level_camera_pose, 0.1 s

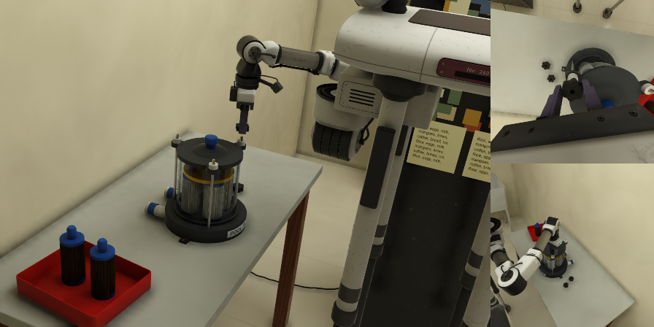R 50 598 1481, 0 100 1, -3 1 -100, 37. Base. Camera 880, 4 43 90, 100 -9 0
R512649620500600501497501400037 B500500500

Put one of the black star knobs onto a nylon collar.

R512651620500600501498501400000
